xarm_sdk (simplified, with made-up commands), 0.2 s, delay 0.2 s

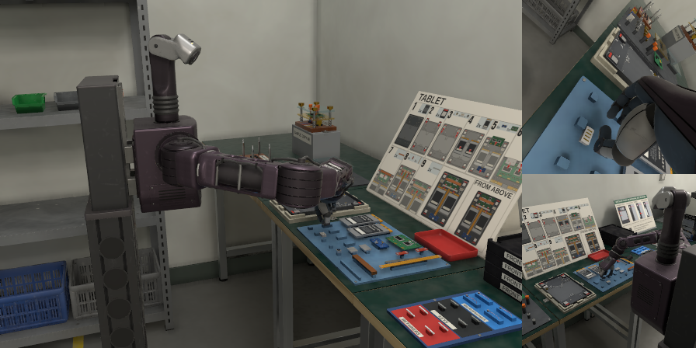R 448 -88 29, 8 1 -100, 1 100 1, 5, tips 15 27 90, 15 52 91, 6 36 62, -8 34 55, -18 33 50. Base. Camera -13 -1329 565, 22 93 -28, 97 -23 -2
arm.set_servo_cartesian([447.8, -88.1, 29.3, 179.4, 4.3, 179.1])
arm.set_gripper_position(50)
arm.move_thumb(14.6, 26.9, 90.2)
arm.move_index(14.8, 52.1, 91.5)
arm.move_middle(5.5, 36.4, 62.2)
arm.move_ring(-8.3, 33.9, 55.1)
arm.move_little(-18.1, 32.8, 50.0)
base.move(0.0, 0.0, 0.0)

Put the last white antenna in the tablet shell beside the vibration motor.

arm.set_servo_cartesian([444.1, -99.3, 11.7, 179.9, 3.9, 182.4])
arm.set_gripper_position(49)
arm.move_thumb(14.7, 27.0, 90.2)
arm.move_index(14.2, 52.4, 92.2)
arm.move_middle(5.2, 36.5, 61.9)
arm.move_ring(-8.4, 33.6, 54.9)
arm.move_little(-17.9, 32.8, 50.0)
